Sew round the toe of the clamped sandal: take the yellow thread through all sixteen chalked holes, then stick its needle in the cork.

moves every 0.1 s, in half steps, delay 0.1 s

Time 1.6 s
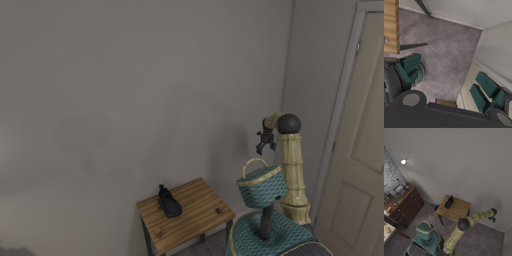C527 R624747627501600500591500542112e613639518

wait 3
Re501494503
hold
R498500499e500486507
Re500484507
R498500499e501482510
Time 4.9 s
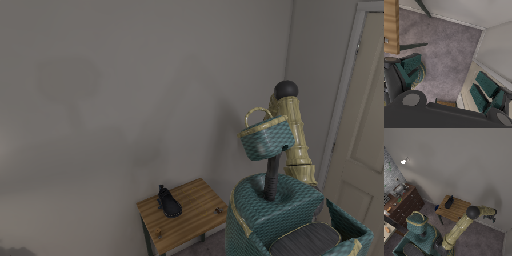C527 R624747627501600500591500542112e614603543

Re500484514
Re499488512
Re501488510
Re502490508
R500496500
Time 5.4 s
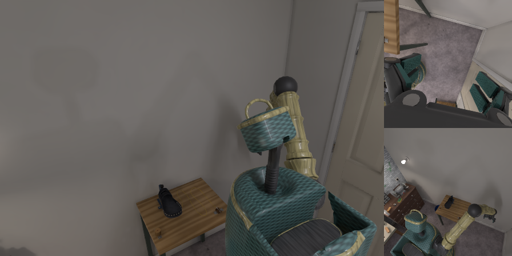C527 R625747627501600500591500542112e614600547

Re501494503
hold
hold
hold
R498498499
hold
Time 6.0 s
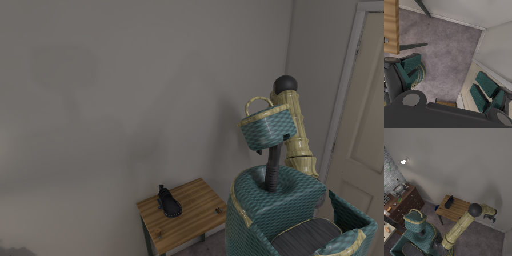C527 R625747627501600500591500542112e615599547

hold
E499502
E496515
E492532
E490541
E492532
hold
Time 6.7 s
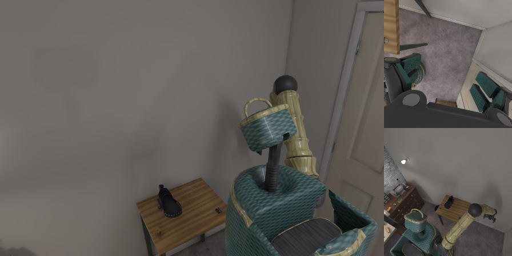C527 R625747627501600500591500542112e614599547

hold
hold
hold
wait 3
R497502498
R487508494498500499500e499502506
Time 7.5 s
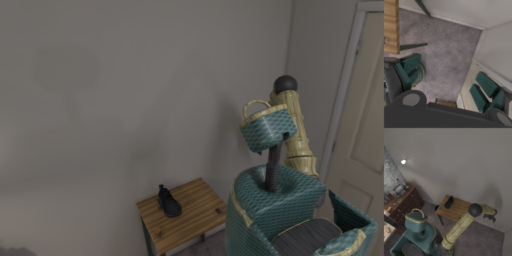C527 R624747627501600500591500542112e614599547

R474516489496500500500e497506510
R462524486491500499500e494512513
R451534480489500498500e491520518
R438540474488498497500e490524520
R429546466486498496500e488528523
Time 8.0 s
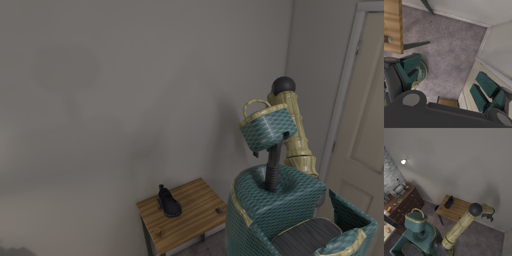C527 R613755622502600492590502543112e612603551

R421552461487498494500e489532526
R414554457487498494500e488536528
R408556451485498493500e486542531
R401556447486498492500e486548534
R397558442486498492500e486550534
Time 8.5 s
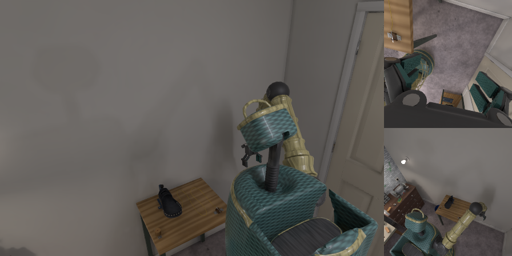C527 R593768612508598480590501544112e608613559

R396556439489498491500e486554534
R395552438492496490500e486556534
R392546439496498491500e487558532
R392542439498500492500e489560530
R389538440501500494500e490564532
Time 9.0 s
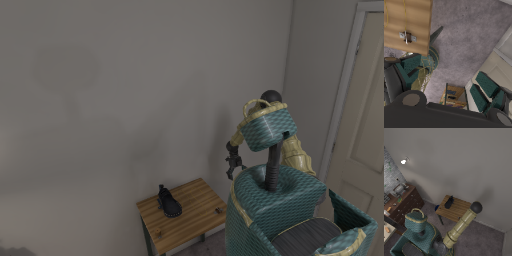C527 R564783596518595474589496546112e602628568

R392532444506500494500e491564530
R391526448509502496500e493564526
R394518452512504500500e493562524
R395510457512506503500e496560521
R397504461515510507500e499560521
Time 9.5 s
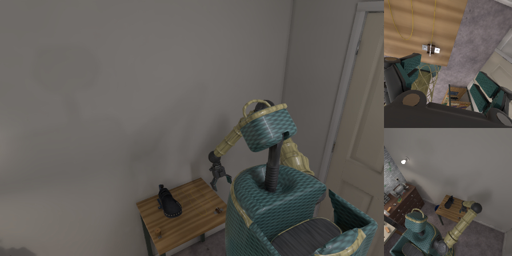C527 R535790582522596480589489544112e599645574

R401500466515512509500e499558518
R405494471515512509500e498554515
R411490474514512511500e494552513
R419486479515514514500e500546512
R428482484513514513500e501542510
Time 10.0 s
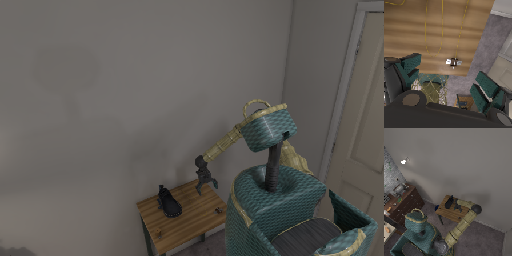C527 R509789574513599492594490533112e597659578

R435482488512514512500e502540508
R444482492511514513500e503534507
R452482494509512512500e504526505
R463484496506510509500e502522504
R472486497505508508500e501518503
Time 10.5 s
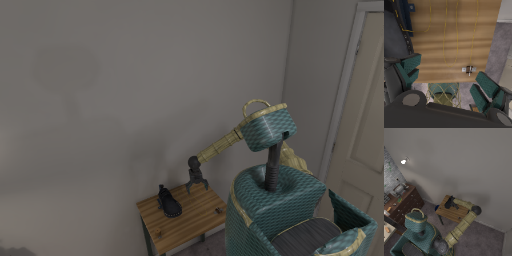C527 R493783571502600502598498519112e597668580

R482492499504506505500e503510502
R491496499e503510502
Re502504501
hold
hold
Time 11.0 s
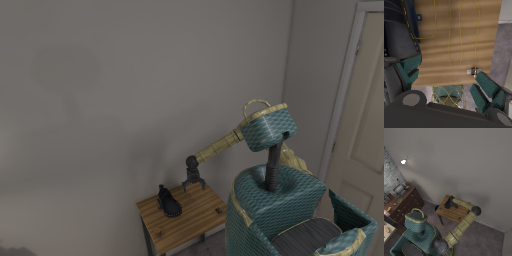C527 R490782571500600503599499516112e597669580

R510510499501496503460
R522522499501492503460
R538540500503486502460
R549556500504480500460e534524506
R559568499506476501460e542530507
